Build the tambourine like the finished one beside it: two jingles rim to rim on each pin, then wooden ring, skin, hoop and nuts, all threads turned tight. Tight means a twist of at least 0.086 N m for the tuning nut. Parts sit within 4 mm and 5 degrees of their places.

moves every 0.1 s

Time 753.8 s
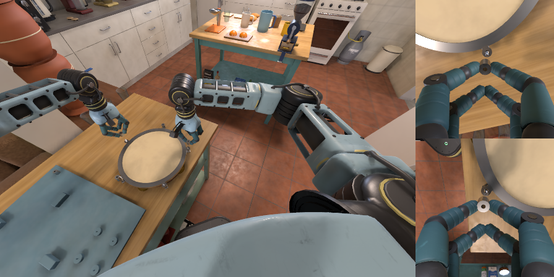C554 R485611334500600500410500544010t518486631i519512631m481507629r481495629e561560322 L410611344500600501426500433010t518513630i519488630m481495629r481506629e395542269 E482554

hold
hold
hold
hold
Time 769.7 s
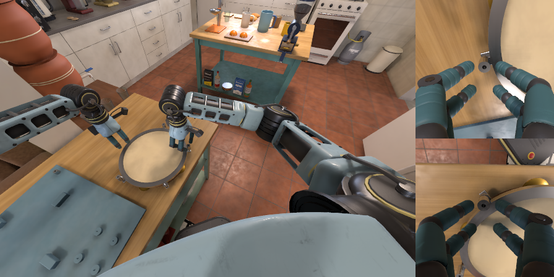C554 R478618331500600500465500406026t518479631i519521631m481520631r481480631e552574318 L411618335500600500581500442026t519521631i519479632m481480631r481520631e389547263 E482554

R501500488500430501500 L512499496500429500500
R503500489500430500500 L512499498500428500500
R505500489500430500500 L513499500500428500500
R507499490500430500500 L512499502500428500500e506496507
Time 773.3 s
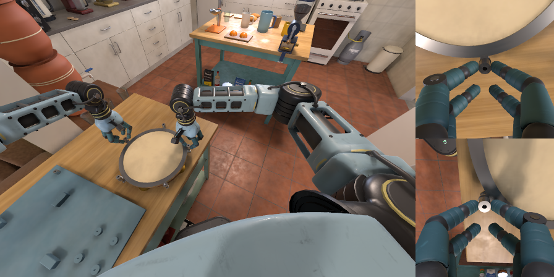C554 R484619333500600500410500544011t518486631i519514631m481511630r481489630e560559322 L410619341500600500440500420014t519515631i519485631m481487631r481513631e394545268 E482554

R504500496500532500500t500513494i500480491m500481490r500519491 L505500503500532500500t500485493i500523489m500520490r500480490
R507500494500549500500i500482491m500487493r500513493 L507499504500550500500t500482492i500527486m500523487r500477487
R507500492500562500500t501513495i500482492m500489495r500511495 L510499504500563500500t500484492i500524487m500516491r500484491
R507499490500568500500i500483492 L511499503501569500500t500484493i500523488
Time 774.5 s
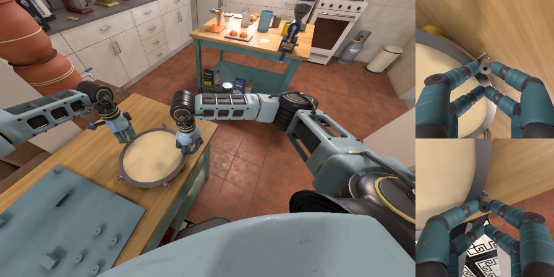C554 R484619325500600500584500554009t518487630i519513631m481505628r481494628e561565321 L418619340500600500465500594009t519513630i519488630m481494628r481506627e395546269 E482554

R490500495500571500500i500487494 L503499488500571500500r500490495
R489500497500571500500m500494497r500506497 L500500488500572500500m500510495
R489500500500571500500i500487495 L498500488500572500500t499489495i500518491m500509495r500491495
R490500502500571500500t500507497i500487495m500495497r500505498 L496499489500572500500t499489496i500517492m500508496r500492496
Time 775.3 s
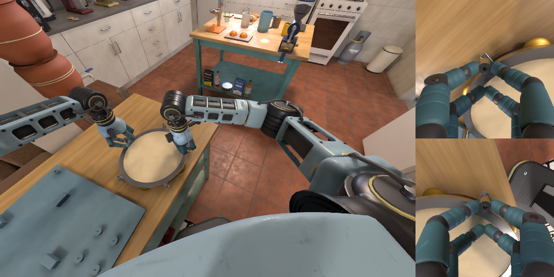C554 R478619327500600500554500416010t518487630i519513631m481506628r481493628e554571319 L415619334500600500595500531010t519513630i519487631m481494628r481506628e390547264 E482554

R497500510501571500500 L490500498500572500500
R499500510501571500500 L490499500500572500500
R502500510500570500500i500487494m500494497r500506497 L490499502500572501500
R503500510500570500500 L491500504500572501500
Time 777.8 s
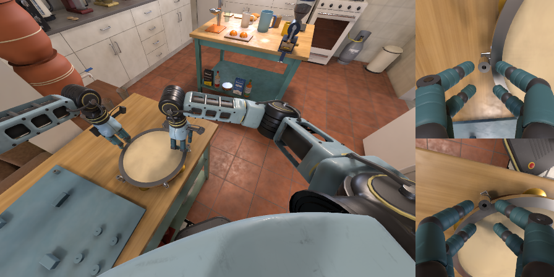C554 R477618330500600500484500401026t518479631i519521631m481520631r481480631e553572319 L412618334500600500591500458026t519521631i519479631m481480631r481520631e389547262 E482554

R501499488499430500500m500501500 L512499497500428500500
R504500489499430500500 L512499499500428500500e505497507
R506500489499430500500 L512499501500428500500
R508499491500430501500 L511499503500429500500
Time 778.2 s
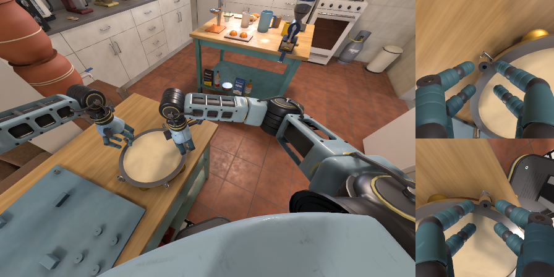C554 R478618326500600500558500419026t518479631i519521631m481521631r481479631e554569320 L416618334500600500593500537026t519521631i519479631m481480631r481521631e390547263 E482554

R509499491500430500500 L511499505500429500500
R510499493500430500500 L509499507500429501500
R511500495500430500500 L507500509500428501500
R512500497500430500500 L505500510500428500500
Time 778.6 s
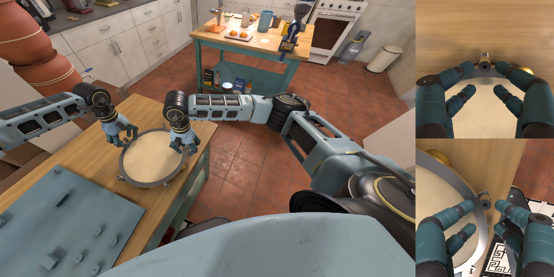C554 R481618325500600500599500484026t518479631i519521631m481521631r481479631e557567321 L418618337500600499539501592026t519521631i519479631m481480631r481521631e392547266 E482554

R512500500500430500500 L503499510500429500500e510499511
R512499502500430500500 L501499510500429500500e509498509
R511499504499430500500 L498499510500429501500e509497508
R510499506500430500500 L496499509500429501500
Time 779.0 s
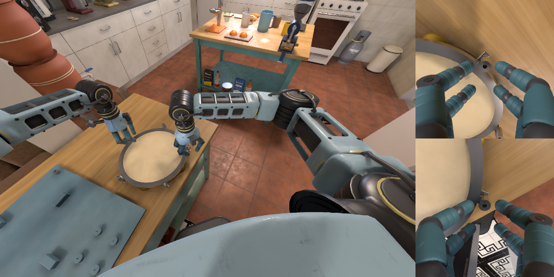C554 R485618325500600500581500558026t518479631i519521631m481521631r481479631e561564321 L418618340500600499461501592026t519521631i519479631m481480631r481521631e395546269 E482554

R508500508500430500500 L494499508500429500500
R507500509500430500500 L492499507500428500500
R504499510500430500500 L491500505500428500500
R502499510500430500500 L490500503500429501500
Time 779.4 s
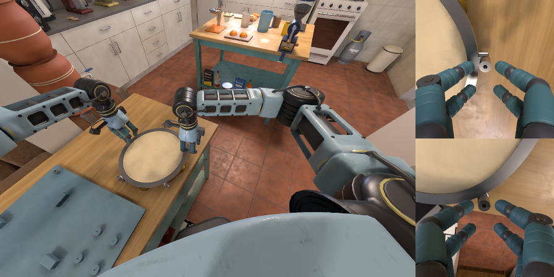C554 R486618328500600500516500599026t518479631i519521631m481521631r481479631e563561322 L415618343501600499407501536026t519521631i519479631m481480631r481521631e396546270 E482554

R500500510500430500500 L490499501500429501500
R498499510500430500500 L490499498501429500500
R496499509500430500500 L490499496501429500500e497496497
R494499508500430500500 L490499494500429500500e497494496
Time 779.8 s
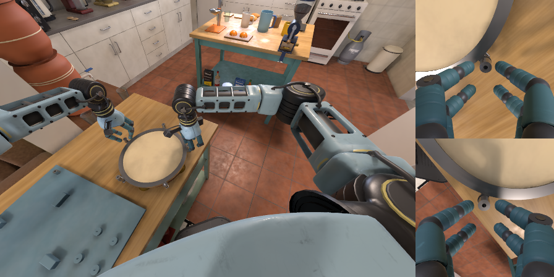C554 R486618332500600500442500581026t518479631i519521631m481521631r481479631e562559322 L412618343500600500409500458026t519521631i519479631m481480631r481521631e395546269 E482554

R493500506500433500500 L491499493500432500500
R495499504500452500500 L494499494500450500500
R497499502500473500500
hold
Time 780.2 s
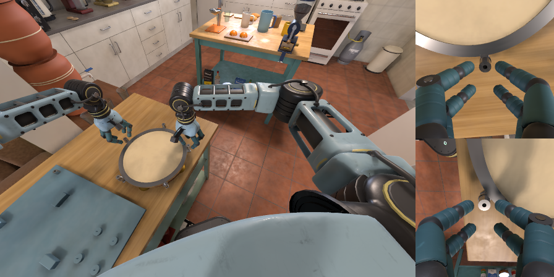C554 R484618333500600500410500544026t518479631i519521631m481521631r481479631e560558322 L410618341500600500441500419026t519521631i519479631m481480631r481521631e394544268 E482554

hold
R501500499
hold
R501501499t500505500i500495500m500495500r500504500 L501500499t500494499i500504500m500505500r500496500
R501503499 L501502498
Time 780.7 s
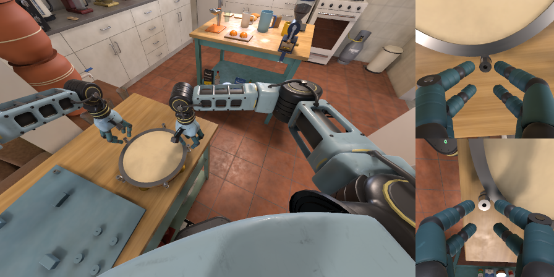C554 R484618334500600500409500541022t518481631i519519631m481519631r481481631e559558322 L410618341500600500443500418022t519518631i519480631m481481631r481519631e394544268 E482554

R501504499t500505500m500495500r500504500 L501503498t500494500i500504500r500496500
Rt500505500i500495500m500495500r500504500 Lt500496500i500504500m500505500r500496500
Rt500505500i500495500m500495500r500504500 L501501499t500501500i500504500m500505500r500496500
Rt500505500m500495500r500504500 Li500504500r500496500
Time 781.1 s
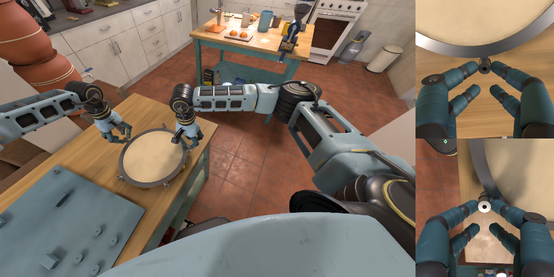C554 R484619334500600500409500541012t518486631i519514631m481513631r481486631e559558322 L410619341500600500443500418015t519515631i519485631m481487631r481515631e394544268 E482554

Rt500499500i500501500m500495500r500504500 L501500500500501500500i500502500m500505500r500496500
R501500499500501500500m500495500r500504501 Li500499500m500505500r500496500
Rm500495500r500504501 Lr500496500
Ri500499500m500495500r500505500 Lm500505500r500496500
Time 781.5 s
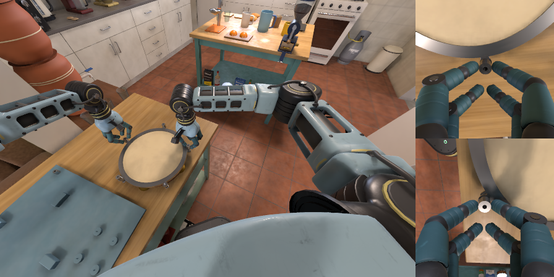C554 R484619333500600500409501542015t518485631i519515631m481508631r481490632e559558322 L410619341500600500442500418016t519516631i519484631m481492631r481510631e394544268 E482554

R501500499500502500500m500496500r500506500 L501499499500502500500m500504500r500496500
R501500499500504500500t500505498i500493498m500494497r500507497 L501499499500504500500r500496500
R502500499500509500500t500514494i500480491m500481489r500519489 L502499500500509500500m500502500r500496500
R503499498500516500500t500522489i500469482m500471480r500529480 L503499501500515500500t500495499i500508498m500508497r500493497
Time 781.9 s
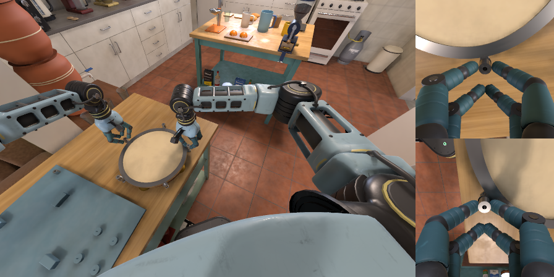C554 R484619333501600500412501547009t518487630i519513631m481505630r481494630e560559322 L410619341501600500437500422016t519516631i519484631m481494632r481507631e394544268 E482554

R504499496501529500500t500522489i500468480m500469478r500531478 L504499502500528500500t500487494i500521491m500520488r500481489
R506499494501545500500r500530479 L507499503500544500500t500498501i500504501m500502500r500497500
R507499492500558501500 L509499504500557500500t500494498i500509496m500512494r500488495
R506499490500565501500 L510499503500564500500t500486494i500521489m500524486r500477487
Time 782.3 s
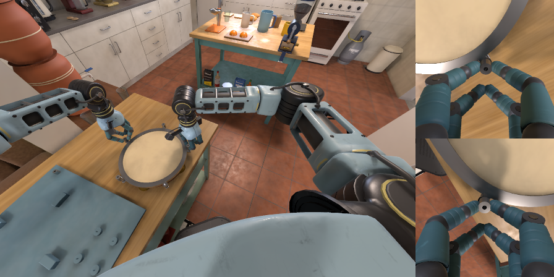C554 R486619332500600500445500584008t518488630i519512630m481504630r481495630e561559322 L412619343501600500408500460010t519514631i519488631m481495631r481506631e395545269 E482554

R505499489500569500500 L511500501501567500500t500478488i500531480m500533476r500467477
R503499488500570500500 L511499500501568500500i500530481r500468477
R501499488500570500500 L511499497501568500500i500530481m500533476r500468477
R498499488500570500500 L511499495500568500500
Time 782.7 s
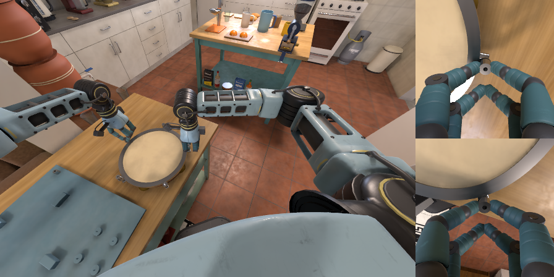C554 R487619328500600500520500598008t518488630i519512630m481504630r481495630e563561321 L415619343500600500406500534008t519513630i519489630m481496631r481506631e396547270 E482554

R496499489500570500500 L510499494500568500500
R494499490500570500500 L509499492500568500500e500498500
R493499492500570500500 L508499491500568500500e498499498
R491499493500570500500 L506499489500568500500e496499496
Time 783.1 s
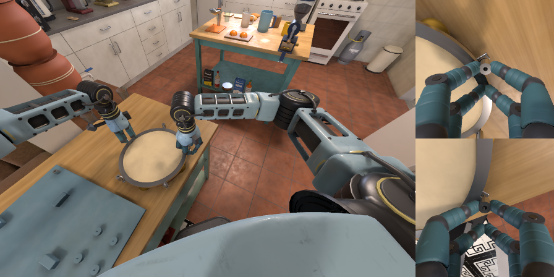C554 R485619325500600500583500556008t518488630i519512630m481504630r481495630e561564321 L418619340500600500456500590008t519513630i519489630m481496631r481506631e395546269 E482554

R490499495500570500500 L504499489500568500500e495502495
R489499497501571500500 L502499488500568500500e494502494
R491499498501559501500 L501499490500557500500e495501494
R495499499500538500500 L501499493500537500500e497499496
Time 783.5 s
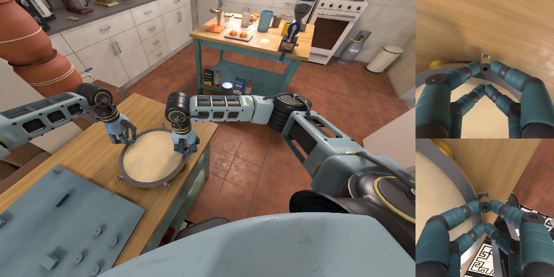C554 R481619325500600500599500486008t518488630i519512630m481504630r481495630e558567321 L418619337500600500524500597008t519513630i519489630m481496631r481506631e393547267 E482554

R498499499
R500499499500506500500
hold
hold
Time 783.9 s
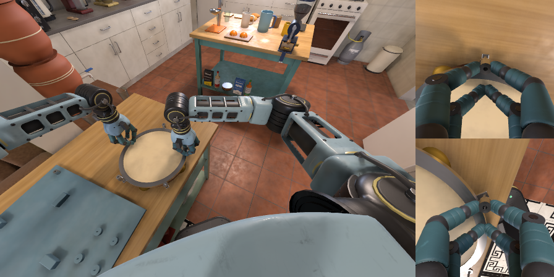C554 R481620325500600500597500477008t518488630i519512630m481504630r481495630e557567320 L418619337500600500534501594008t519513630i519489630m481496631r481506631e393547267 E482554

R497499501501522500500 L500499495500522500500
R494499502500542500500 L498499493500541500500
R494499502500541501500 L498499493500540500500
L499499495500525500500
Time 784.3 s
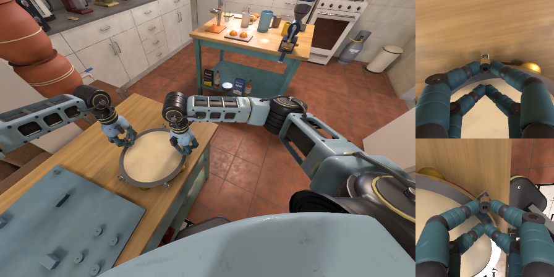C554 R480620325500600499585499447008t518488630i519512630m481504630r481495630e556568320 L417619336500600500561500579008t519513630i519489630m481496631r481506631e392547265 E482554

L501499497500511500500
hold
hold
hold
Lt499480490i501531480
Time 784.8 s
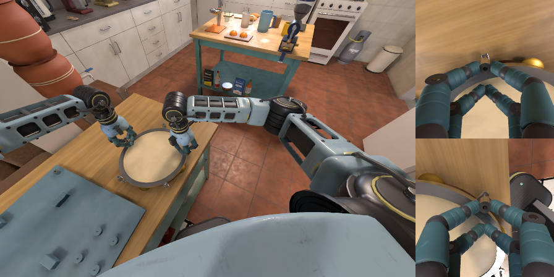C554 R479620325500600500580500440008t518488630i519512630m481504630r481495630e556569320 L417619335500600500569501573008t520513630i519488630m481496631r481506631e391547265 E482554

R499499500500512500500 L500499498500509500500
R497499503500533500500 L498499496500527500500
R496499504500540500500 L497499495500534500500
R497499503501531500500 L498499496500526500500
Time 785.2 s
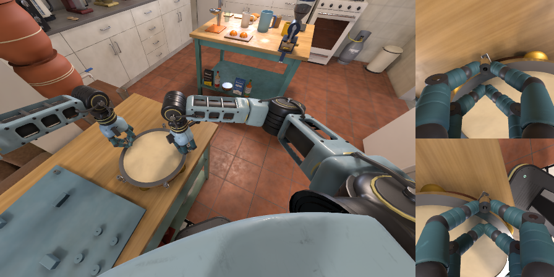C554 R478620326500600499562500422008t518488630i519512630m481504630r481495630e555569320 L416619335499600500582501557008t519513630i519488630m481496631r481506631e391547264 E482554

L500499497500514500500
hold
R500499499500502500500
hold
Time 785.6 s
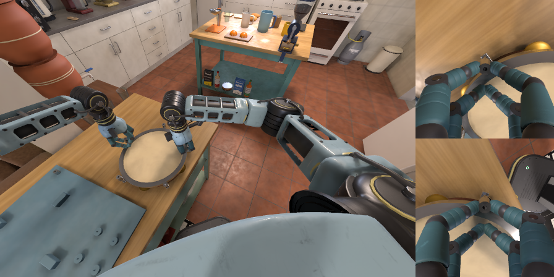C554 R478620327500600500551500414008t518488630i519512630m481504630r481495630e554570319 L416619334499600500589501546008t519513630i519488630m481496631r481506631e390547264 E482554

hold
R499499502500519500500 L498499497500522500500
R498499505500534500500e495506498 L495499496500541499500
R498499504500534500500e495506498 L495499497500540499500
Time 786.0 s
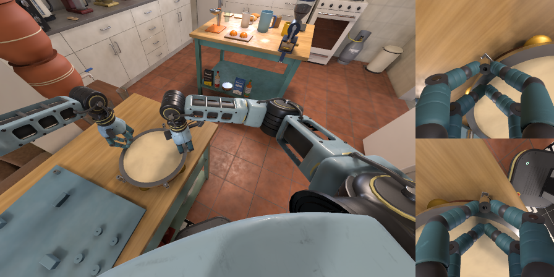C554 R478620327500600500537500407008t518488630i519512630m481504630r481495630e554570319 L415619334500600500596501529008t519513630i519488630m481496631r481506631e390547263 E482554

Re497505498 L497499497500525500500
R500499501 L500499498500511500500
Rt501520490i499468480
hold
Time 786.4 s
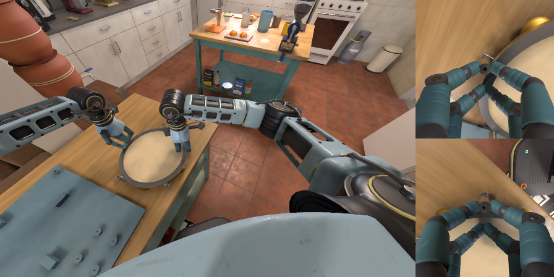C554 R477620328500600499519499402008t518488630i519512630m481504630r481495630e553572319 L414619334500600500600500507008t519513630i519488630m481496631r481506631e389548263 E482554

Lt499481491i501531480
Ri499468480 Li501531480
R501499500501506500500i499468480 L500499499500511500500i501531480
R500499502501516500500i499468480 L496499499500532500500i501531480
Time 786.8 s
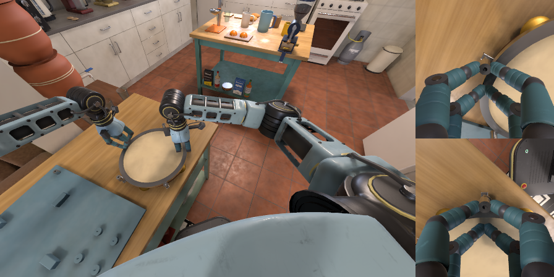C554 R477620328500600500519500402008t518488630i519512630m481504630r481495630e553572319 L414619334500600500600500506008t518513630i519488630m481496631r481506631e389548263 E482554

R500499503500520500500i499468480 L495499499500540500500i501532480
R500499502500516500500i499468480 L496499499500531500500i501531480
Ri499468480 Li501531480
Ri499468480
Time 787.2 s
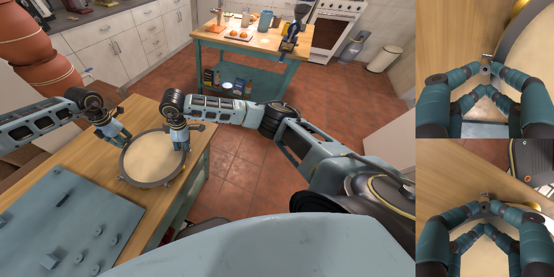C554 R477620329500600500501500400008t518488630i519512630m481504630r481495630e553572319 L412619334500600500595500470008t518513630i519488630m481496631r481506631e389548262 E482554

Ri499468480
Ri499468480
R501499499500501500500i499468480 L501499499500503500500
R501499501500509500500i498468480 L499499500500520500500
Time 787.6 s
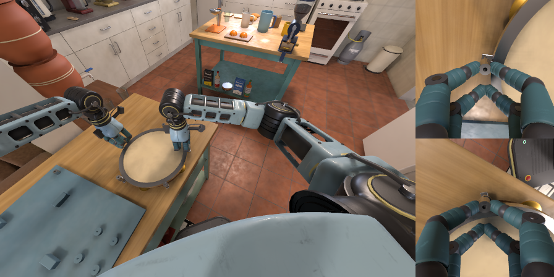C554 R477620329500600500500500400008t518488630i519512630m481504630r481495630e553572319 L412619334500600500595500468008t518513630i519488630m481496631r481506631e389548262 E482554

R501499502500516500500i498468480 L496499501500536500500e502499503
R501499502500515500500i498468480 L496499501500534500500
Ri498468480 L498499500500522500500
Ri498468480
